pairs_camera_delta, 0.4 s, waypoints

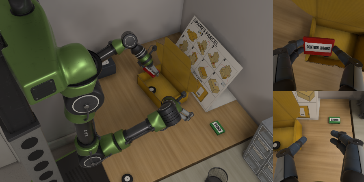R 215 82 1479, 57 17 81, 55 65 -52, 64, tips 0 -41 146, 12 40 146, -12 40 146. L 75 -112 1690, 29 39 87, 64 60 -48, 74, tips 0 45 145, 12 -46 147, -12 -46 147. Base. Camera 2121, 0 -63 -78

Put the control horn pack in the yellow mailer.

R: position x=+0 y=+0 z=+0 grip=-1 thumb thumb_x=+0 thumb_y=+0 thumb_z=+0 index index_x=+0 index_y=+0 index_z=+0 middle middle_x=+0 middle_y=+1 middle_z=+0 | L: position x=+61 y=+79 z=+4 rotation rx=-3.3 ry=+0.9 rz=+7.9 grip=-15 thumb thumb_x=+0 thumb_y=-21 thumb_z=-2 index index_x=+0 index_y=+17 index_z=-1 middle middle_x=+0 middle_y=+16 middle_z=-1 | base forward=+0 left=+0 turn_left=+0.0
